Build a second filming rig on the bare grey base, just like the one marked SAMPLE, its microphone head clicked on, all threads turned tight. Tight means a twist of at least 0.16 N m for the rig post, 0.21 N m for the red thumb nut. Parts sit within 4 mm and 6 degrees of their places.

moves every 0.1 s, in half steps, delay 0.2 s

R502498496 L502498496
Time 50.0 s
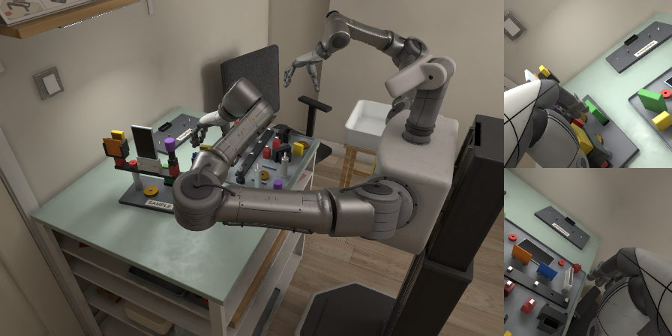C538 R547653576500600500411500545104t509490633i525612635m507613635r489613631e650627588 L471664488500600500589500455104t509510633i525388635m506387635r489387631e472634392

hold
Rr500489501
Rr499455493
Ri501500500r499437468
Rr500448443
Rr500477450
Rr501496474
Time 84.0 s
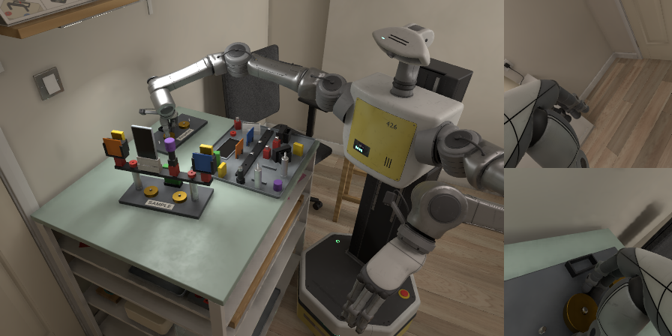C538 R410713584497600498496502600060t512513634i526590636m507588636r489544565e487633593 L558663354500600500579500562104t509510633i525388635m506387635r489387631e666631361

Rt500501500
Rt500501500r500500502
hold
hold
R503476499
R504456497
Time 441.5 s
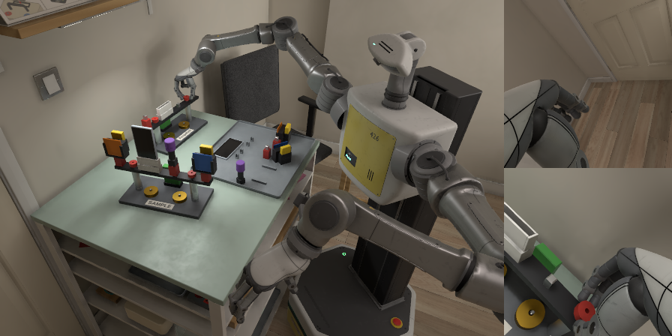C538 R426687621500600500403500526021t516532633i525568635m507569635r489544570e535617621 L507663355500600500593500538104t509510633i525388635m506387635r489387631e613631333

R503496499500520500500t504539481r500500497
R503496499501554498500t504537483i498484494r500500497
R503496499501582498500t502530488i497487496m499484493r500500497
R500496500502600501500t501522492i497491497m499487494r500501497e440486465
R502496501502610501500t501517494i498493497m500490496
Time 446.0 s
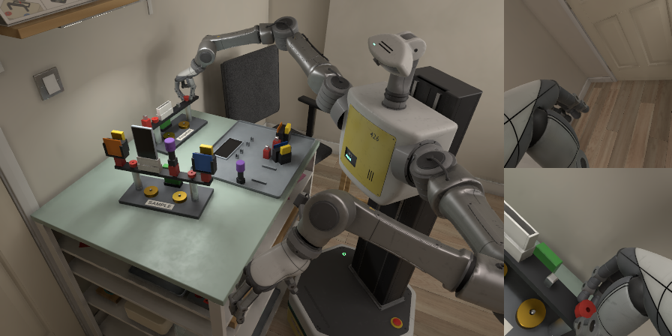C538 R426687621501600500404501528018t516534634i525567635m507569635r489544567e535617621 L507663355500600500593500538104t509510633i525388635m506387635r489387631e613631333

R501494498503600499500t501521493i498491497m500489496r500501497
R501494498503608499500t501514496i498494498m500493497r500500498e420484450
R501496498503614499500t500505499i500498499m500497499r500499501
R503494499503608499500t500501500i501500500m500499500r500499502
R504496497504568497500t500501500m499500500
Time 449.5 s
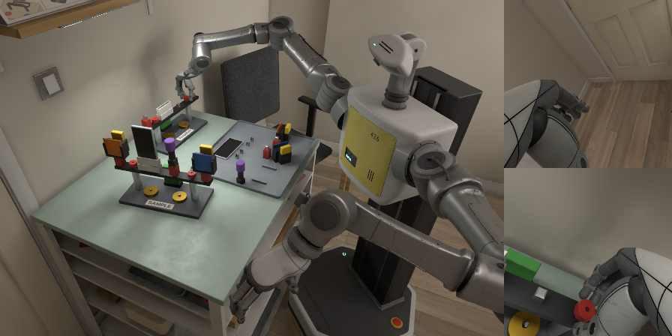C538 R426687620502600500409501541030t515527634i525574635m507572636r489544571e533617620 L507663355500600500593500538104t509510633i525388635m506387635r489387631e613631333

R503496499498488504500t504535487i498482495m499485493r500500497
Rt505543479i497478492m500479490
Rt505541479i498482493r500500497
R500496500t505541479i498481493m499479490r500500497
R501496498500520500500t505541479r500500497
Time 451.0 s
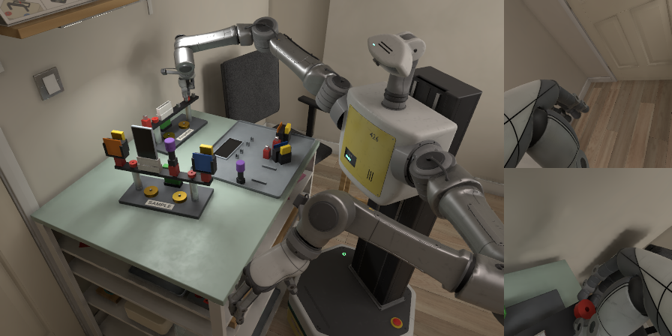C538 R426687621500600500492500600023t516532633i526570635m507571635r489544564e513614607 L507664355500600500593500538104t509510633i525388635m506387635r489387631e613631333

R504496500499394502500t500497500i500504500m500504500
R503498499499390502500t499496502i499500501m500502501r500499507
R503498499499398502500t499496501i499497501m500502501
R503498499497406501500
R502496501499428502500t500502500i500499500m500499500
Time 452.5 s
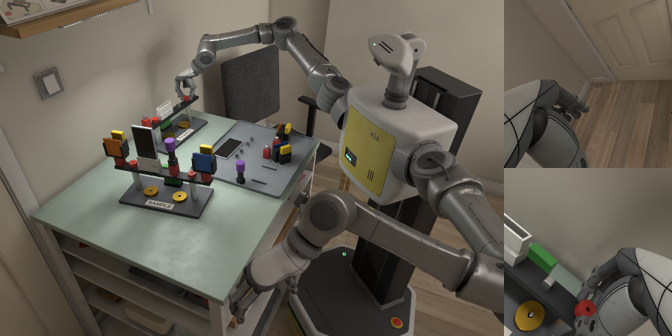C538 R426687620500600499413501549018t516535633i527567635m506570634r490543565e532617619 L507663355500600500593500538104t509510633i525388635m506387635r489387631e613631333

R502496501501616498500t500507498i500496499m500497499r500499501
R502496501503608499500t500500499i501499500m500500499
R503496499503568499500t500500499i501500500r500500502
R505496498503518499500t500501500m500501500
R504496500501460498500t500501500i500501499m500501500
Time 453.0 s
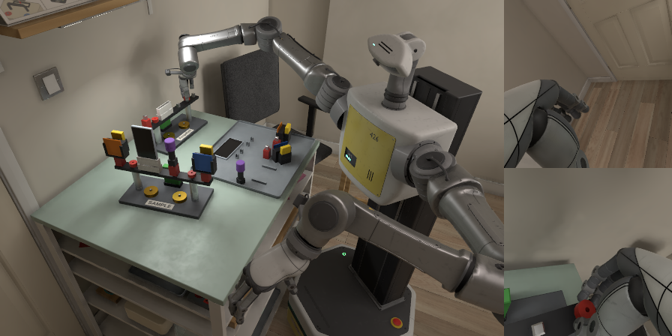C538 R426687621499600499488501599022t516532633i527568635m506571634r490543564e513615607 L507664355500600500593500538104t509510633i525388635m506387635r489387631e613631333

R504496500500414500500t500499500i500503499m500503500
R504496500500392500500t500497499i500504499m500504500
R504496500499390502500t500498501i499501501m501501502r500500507
R503498499499396502500t499497501i499499501m501498501
R503498499499404502500t499497501i499498501m501497501
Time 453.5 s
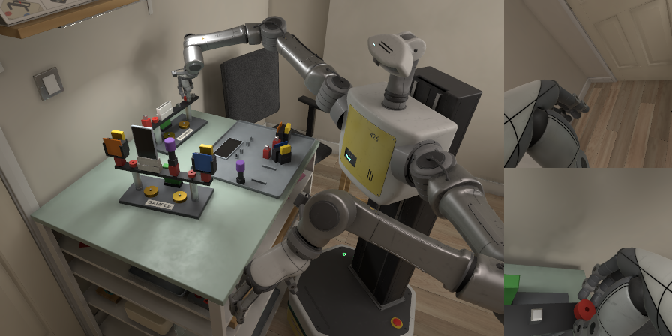C538 R426687620501600500429501570028t515529633i527573634m506575634r490543566e528616617 L507663355500600500593500538104t509510633i525388635m506387635r489387631e613631333

R500496500498428504500i499496500m500495500
R501494503498466504500t501508498i499497499m500497499
R502496501t503527492i498489496m499489495r500500497
R503496499499500502500t505541483i497482493m499482491
R503496499t505542480i497480492m499480490r500500497
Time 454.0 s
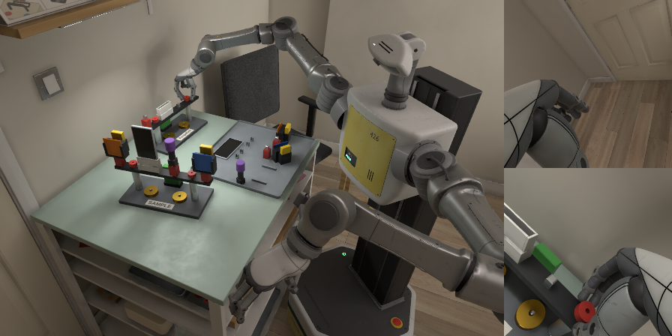C538 R426687620501600500403501526023t515531633i525569635m507570635r489544571e534617621 L507663355500600500593500538104t509510633i525388635m506387635r489387631e613631333

Rt505541480i497480492r500500497
R502496501500518500500t505541480i497479492m499479491r500500497
R502498501500554500500t504539481i498481493m499480491r500500497
R502498501500582500500t503536484i498482494m500482492r500500497
R502496501502600501500t502531487i498484495m500484494r500501497e441486466
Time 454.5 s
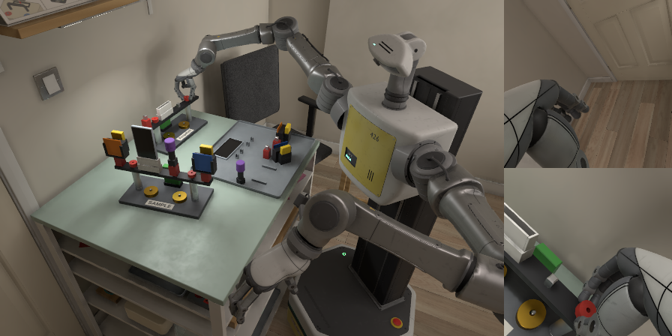C538 R426687620501600499407501536018t516534633i524567634m506570634r490544566e533617620 L507663355500600500593500538104t509510633i525388635m506387635r489387631e613631333

R502496501503610499500t501523492i498489497m500488496r500500498
R502496501503614499500t500508498i499496499m499496499r500500501
R504498500501608498500t500501500i500500499m499500500
R505498498501566498500t500500499i500501499r500500502
R505498498501516498500m500501499
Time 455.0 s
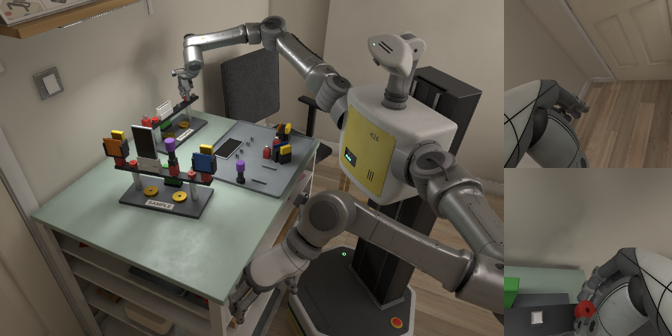C538 R426687621499600499483501599021t516532634i526568635m506570635r490544564e515615609 L507664355500600500593500538104t509510633i525388635m506387635r489387631e613631333

R504498500503456499500t500500499i499500500
R504496500503412499500t500498500i499502500m500503500
R504496500500392500500t500497500i500503500m500504500
R503496499497388501500t499497501i500502501m501500501r500499506
R502498496499396502500t499497501i500503501m501497501
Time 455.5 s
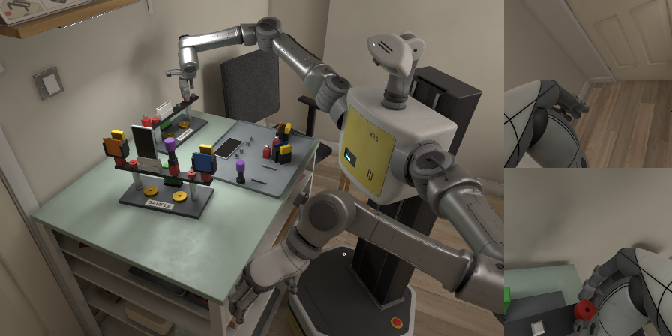C538 R426687621501600500453500588026t515530633i525571635m505573635r490544565e524616615 L507663355500600500593500538104t509510633i525388635m506387635r489387631e613631333

R501496498499404502500
R500496500499428502500m500495500
R501494503500464504500t501517496i499490498m500492497r500501499
Rt504534488i498482495m500486493r500500497
Rt505543479i497477491m499480489r500500497
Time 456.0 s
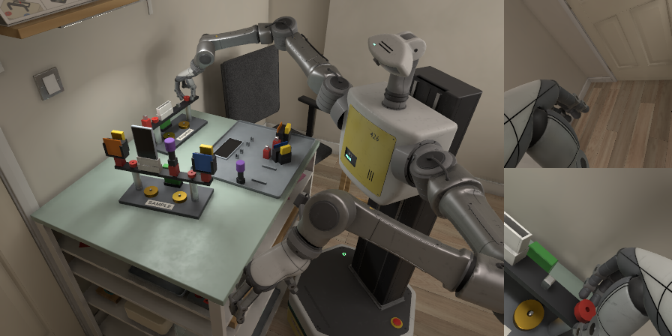C538 R426687621501600501404501528029t515527634i525574636m506570636r490543571e534617621 L507663355500600500593500538104t509510633i525388635m506387635r489387631e613631333

Rt503534485i498485494m499484491r500500497
R502494496497520501500t503533486i498484494m500483492r500500497
R502496496498554499500t504536484i498482494m500482492r500500497
R502494496500582500500t504538482i497481493m500480491r500500497
R501494498502600501500t503535485i497483494m500482492r500501497e440488465
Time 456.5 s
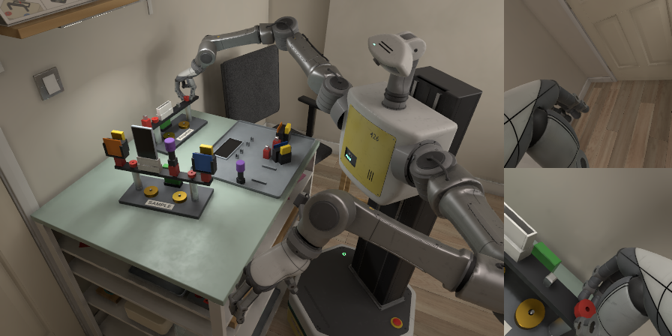C538 R426688621500600499407501537019t516534633i526568634m506568634r490543566e533617620 L507663355500600500593500538104t509510633i525388635m506387635r489387631e613631333

R501496498503610499500t502525491i498487496m500487495r500500498
R501494498503614499500t500509498i500496499m499495498r500500501
R501496498503606499500t500500499i501500500m499500500
R501496498503566499500t500500499i500501500
R504496497503518499500m499501500
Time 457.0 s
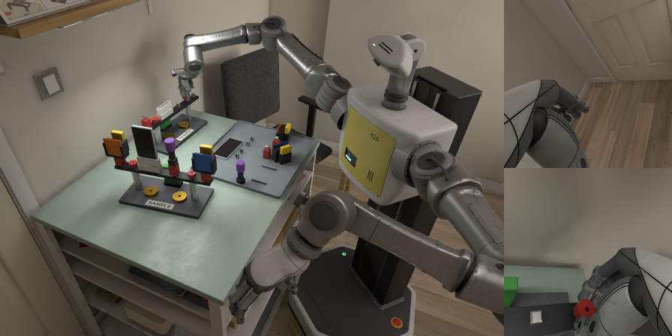C538 R426687621499600499474501597020t516532634i526569635m506569635r490544564e515615609 L507664355500600500593500538104t509510633i525388635m506387635r489387631e613631333

R504496500501458498500t500501500i499501500
R504496500501412498500t500498500i500503500m499502499
R504496500500392500500t500497500i500504500m500503499
R504496500499390502500t499497501i500500501m502501500r500500507
R503498499499396502500t499497501i500497501m502502501
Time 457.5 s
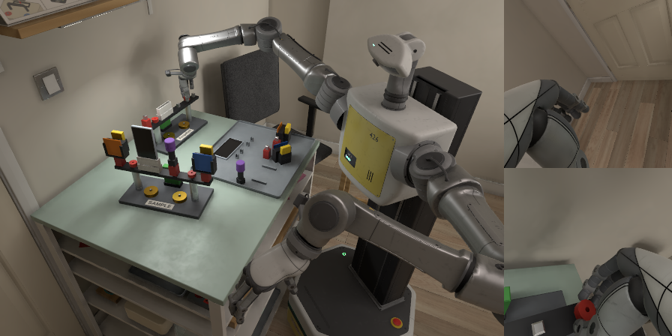C538 R426687621501600500453500588025t515530633i526572635m505571635r490544564e524616615 L507663355500600500593500538104t509510633i525388635m506387635r489387631e613631333

R503498499499404502500i500496500m501502501
R500496500499428502500t501508499i499496499m500497499r500500501
R501494503498464504500t503526492i498488496m499487495r500500498
Rt505540483i497481493m499480492r500500497
Rt505542479i497480491m499481491r500500497
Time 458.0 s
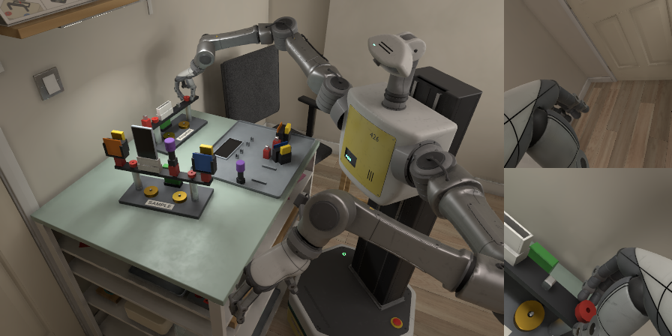C538 R426687620501600501404501528024t515531634i525568635m507572635r490544571e534618621 L507663355500600500593500538104t509510633i525388635m506387635r489387631e613631333

Rt505541480i497480492m500480492r500500497
Rt505541480m500480491r500500497
R504496502500518500500t504539481i497482493m499481492r500500497
R503498499500554500500t503535485i497484494m498483493r500500497
R502498501500582500500t502529488i498487495m499486494r500501497
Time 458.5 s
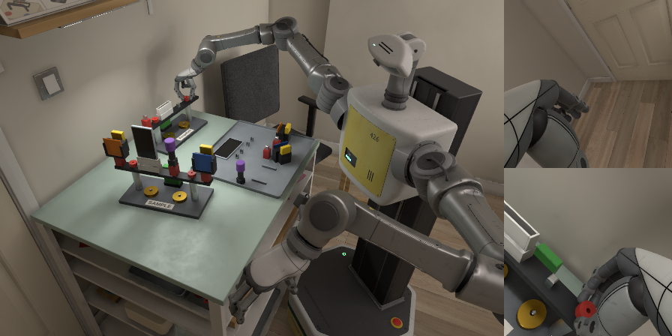C538 R426687620500600500404500527018t516534633i526566634m507570634r490544566e535618621 L507663355500600500593500538104t509510633i525388635m506387635r489387631e613631333

R502496501501600498500t502524491i498488496m501488495r500501497e440486465
R504498502501610498500t501517495i499492498m501491497
R504496502503614499500t500506498i499497499m500496499r500499501
R504496500504606497500t500501500i499500500m499500500r500499502
R505498498504566497500t500500499i499500500
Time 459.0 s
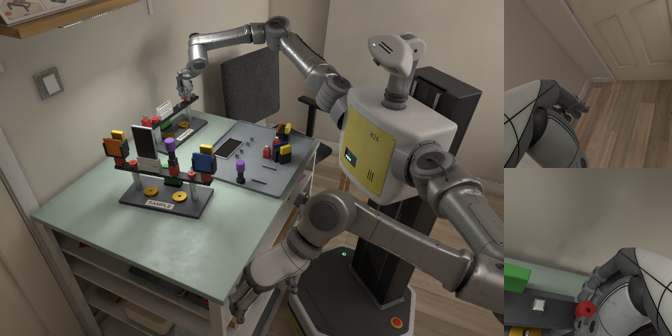C538 R425687620499600499464501593020t516533633i526567635m506570635r490544562e520615612 L507664355500600500593500538104t509510633i525388635m506387635r489387631e613631333

R505498498501516498500i499500500m499500500
R506498501500458500500t500500499i500500499m499500500
R506496501500412500500t500498500i500502499m500503500
R505496498500390500500t500497500i500504499m500504500
R504498497500386500500t499496501i500503500m502499500r500500508
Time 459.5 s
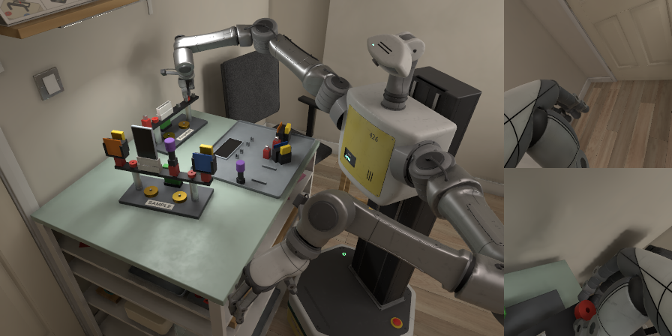C538 R426687621500600500473500596024t515530633i525570635m505571635r490544564e520615612 L507664355500600500593500538104t509510633i525388635m506387635r489387631e613631333

R502498496499394502500i500503501m502496500
R501496498498402504500i500503501
R500494500498426504500m500501500
R500492500500462504500t501517496i499492498m500493497r500500498
Rt504534488i498483495m499485494r500500497
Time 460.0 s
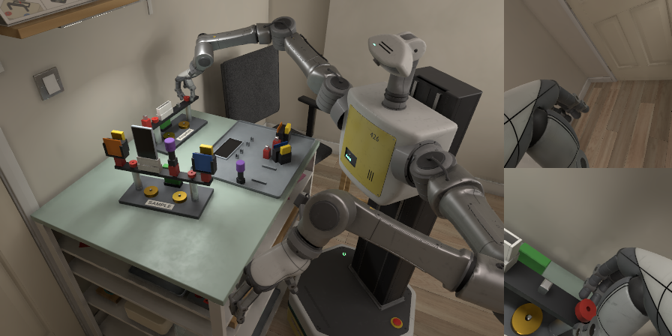C538 R426688621502600500406501535031t515526634i525575635m507571635r490544572e534617621 L507663355500600500593500538104t509510633i525388635m506387635r489387631e613631333

Rt505543480i498478493m499480491r500500497
Rt505540481i498483494m499480491r500500497
Rt505540480i498483494m499478490r500500497
R503496499499520502500t505540480r500500497
R503496499498554499500t504540481r500500497
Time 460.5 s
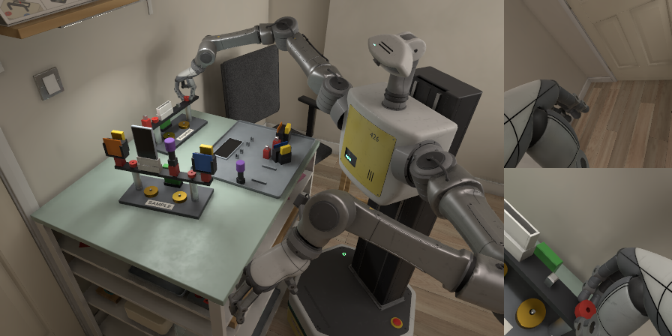C538 R426688620500600500403500526019t516534633i525567634m506569634r490544568e535618621 L507663355500600500593500538104t509510633i525388635m506387635r489387631e613631333

R500496500500582500500t504536483i497485495m500480491r500501497
R500496500502600501500t503533485i497486495m500481491r500501497e440486465
R500496500503608499500t502525491i498490497m500486495r500500498
R502496501503612499500t500509498i500496499m500495499r500499501
R504496500503608499500t500501500i501500500m501500500
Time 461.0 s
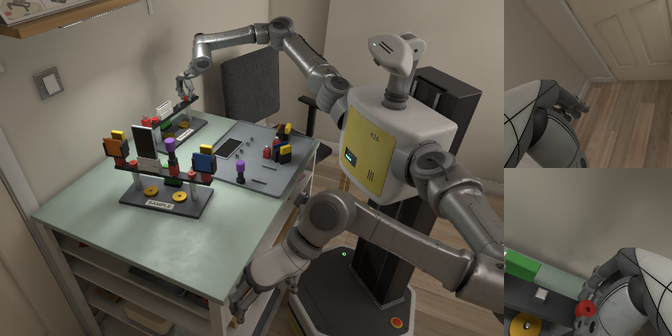C538 R426687620500600499437501578019t516534633i525568634m505569634r490545563e524615615 L507664355500600500593500538104t509510633i525388635m506387635r489387631e613631333

R504496500503566499500t500500499i500501500m500501500r500500502
R504498497501516498500
R504496500501458498500t500500499i500501499m500501499
R504496500500412500500t500499500i500502500m500503500
R504496500500392500500t500498500i500503500m500504500
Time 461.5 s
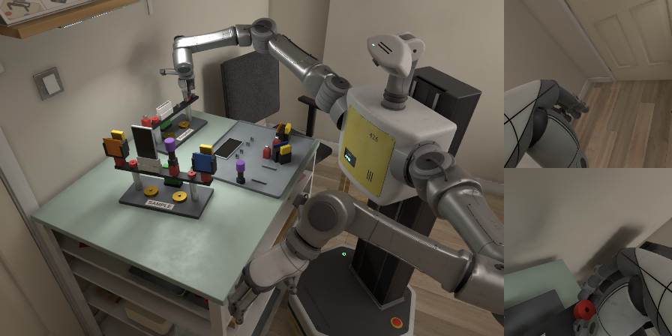C538 R426687620500600500488500599023t516531633i526570635m505571635r490544565e515615609 L507664355500600500593500538104t509510633i525388635m506387635r489387631e613631333

R503496499499388502500t499496501i499502501m501500501r500499507
R502498496499396502500i500498501m502497500
R503498499499404502500i500498501m501496500
R502496501498428504500i500496500m500495500
R502494501498462504500t500508499i499497499m500496499r500501500
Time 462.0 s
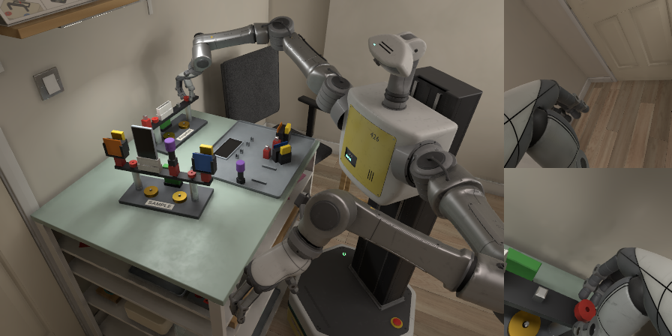C538 R426688620502600500413501549029t515527634i526571635m507572635r490543571e533617620 L507663355500600500593500538104t509510633i525388635m506387635r489387631e613631333

Rt502526492i498489496m500490495r500501497
R503496499499500502500t505540483i497482493m499483491r500500497
Rt505540480i497480492m499480490r500500497
Rt503534485i498483494m499482492r500500497
R501496498500518500500t503532487m500484493r500500497
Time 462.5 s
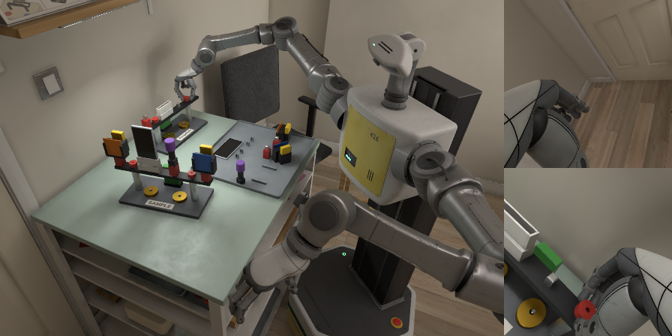C538 R426688621501600500403501526019t516533633i525568634m506569634r490544569e535618621 L507663355500600500593500538104t509510633i525388635m506387635r489387631e613631333

R501496498500554500500t503535484i497482493m500482492r500500497
R501496498500582500500t503535484r500500497
R501496498502600501500t503532487i497484495m500484493r500501497e441486466
R501496498503608499500t502523491i499488496m500488495r500500498
R501494498503614499500t500508498i500496499m500496499r500500501
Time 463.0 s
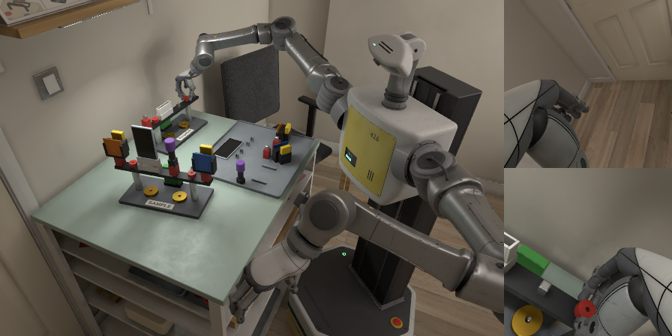C538 R426688621500600498430501571019t516533633i525568634m506569634r490544563e528616618 L507663355500600500593500538104t509510633i525388635m506387635r489387631e613631333

R503496499503606499500t500499500i500500499m499500500
R504496497503568499500i499501500r500500502
R504496497501518498500m500501500
R504496500501458498500t500500499i500501500m500500499
R504496500501412498500t500498499i500502499m500502499
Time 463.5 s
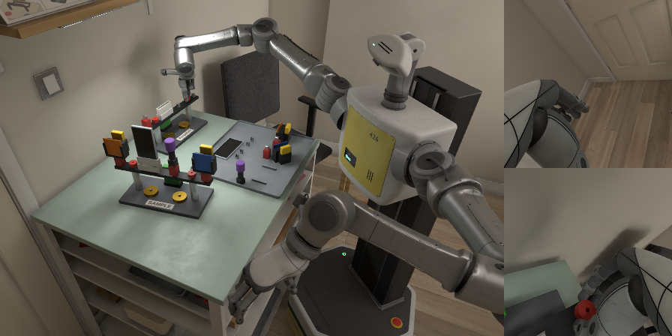C538 R426688621499600499493501600023t515531633i525570635m506571635r490544565e513615607 L506664355500600500593500538104t509510633i525388635m506387635r489387631e613631333

R504496500500392500500t500497500i500503500m500503500
R503496499499388502500t499496502i500501501m501500501r500499506
R504498497499396502500t499496502i500499501m501497501
R504498497499404502500i500497500m501496500
R502496501498428504500t500501500i500498500m500499500
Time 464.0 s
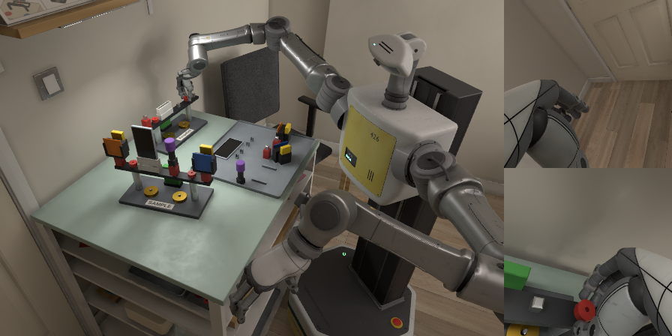C538 R426687620501600500422501563029t515527634i525572635m506572635r490543568e531617619 L507663355500600500593500538104t509510633i525388635m506387635r489387631e613631333

R501494503500464504500t502519495i499493498m500492497r500501499
Rt504536487i498485495m499485493r500500497
Rt506544479i497479492m499479490r500500497
Rt505541480m499480490r500500497
R502496496497520501500t505541480i497479492m499479490r500500497
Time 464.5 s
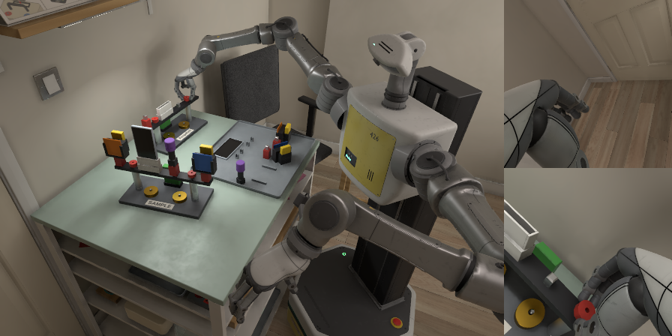C538 R426688621500600501404500526019t516533633i525568634m506568634r490543568e535618621 L507663355500600500593500538104t509510633i525388635m506387635r489387631e613631333

R502496496498556499500t504539481i498480492m499480491r500500497
R501496498500582500500t503535484i498482493m500482492r500500497
R501496498502600501500t502530487i498484494m500484493r500501497e440486465
R501496498503610499500t501522493i498489497m500489496r500500498
R501494498503614499500t500508498i499496499m499496499r500500501
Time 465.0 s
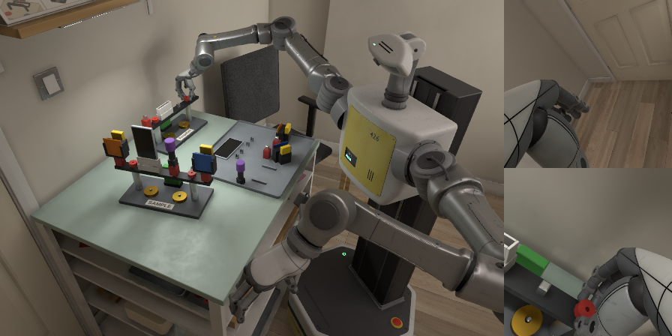C538 R426688621500600499423501564018t516534633i526568635m507568634r490543564e528616618 L507663355500600500593500538104t509510633i525388635m506387635r489387631e613631333

R501496498503606499500t500501500i500501500m499500500
R504496497501568498500t500500499
R504496497501518498500m500501499
R504496500501458498500t500500499i500500499
R504496500503412499500t500498500i500503500m500502500
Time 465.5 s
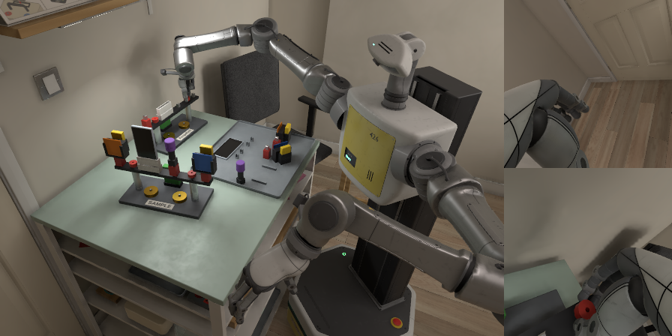C538 R426687621499600499493501600023t515531633i526570635m505570635r490544564e513615607 L506664355500600500593500538104t509510633i525388635m506387635r489387631e613631333

R504496500500392500500t499496500i500504500m500504500
R503498499499390502500t500504500i499499500m501499500r500500507
R503500499499396502500t502522494i498489497m501489496r500500504
R503498499499404502500t504538485i497480494m500480492r500501500
R502496501499428502500t500502500i500501500m500499500r500500502
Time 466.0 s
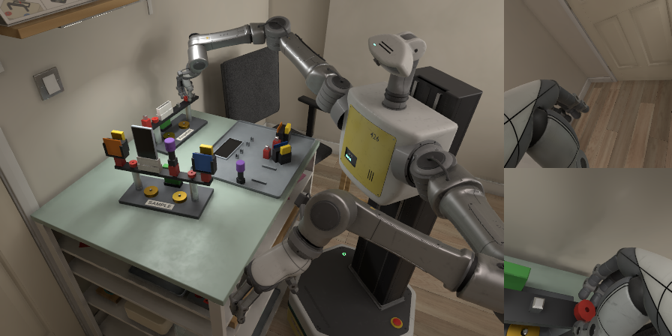C538 R426688620501600500417501556021t516533633i525570634m507571634r490543569e531617619 L507663355500600500593500538104t509510633i525388635m506387635r489387631e613631333

R501494503498462504500t501518494i499494498m500490496r500500501
Rt504535484i498486495m499483492r500500498
R502496501499500502500t505541479i498482493m499480490
Rt505542479i498482494m499479491
Rt505541480r500500497
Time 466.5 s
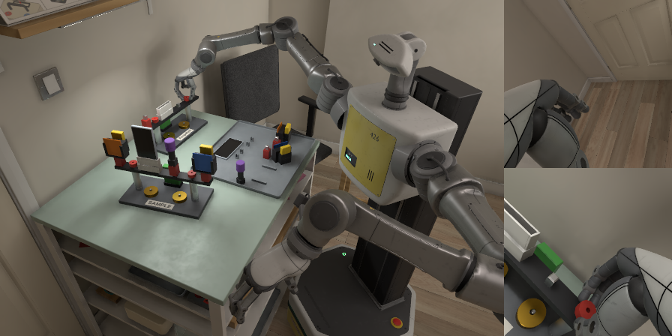C538 R426688620500600500403500526019t516534633i525567634m506570634r490544567e535618621 L507663355500600500593500538104t509510633i525388635m506387635r489387631e613631333

R502496501500518500500t505540480
R502498501498554499500t504537483i497486495m500481492r500501497
R502498501500582500500t503531487i497489496m500484493r500501497
R502498501502600501500t502526490i498491497m500486494
R502498501503610499500t501518494i499493498m500490496e418488450
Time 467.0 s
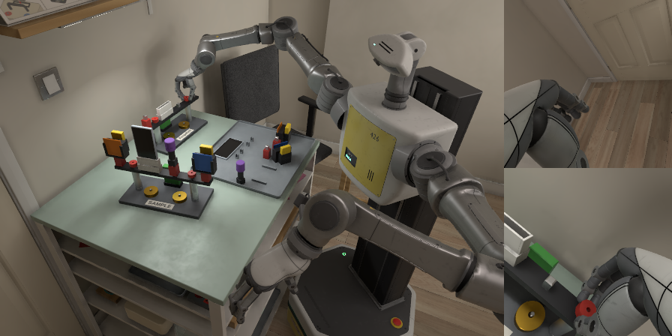C538 R426688620500600499413501549018t516535633i526567634m506570635r490545563e531617619 L507663355500600500593500538104t509510633i525388635m506387635r489387631e613631333

R502498501501614498500t500506498i500497499m500496499r500500501
R504496502501608498500t500500499i500499500m500499500
R504498500501568498500t500500499i500501500m500501500
R505498498504516497500t500501500
R506496501503458499500t500501500i500501500m500501500
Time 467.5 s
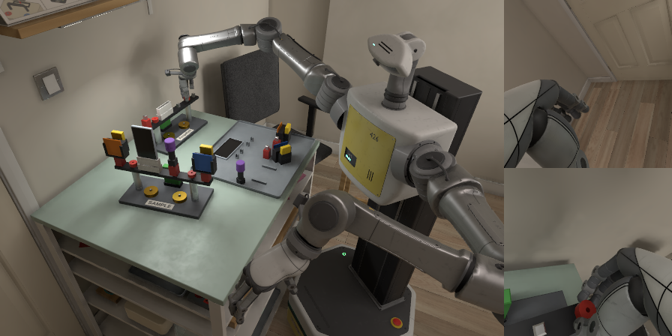C538 R425687621499600499489501599022t516532633i526568635m506571635r490545562e513616607 L507664355500600500593500538104t509510633i525388635m506387635r489387631e613631333

R506496501500412500500t500499500i500503500m500503500
R506496501500392500500t500497500i499504500m500504500
R503498499500388500500t499497501i499500501m500498500r500498509
R502500496497396501500i499497501m500495500
R502498496497404501500t500498501i500496500
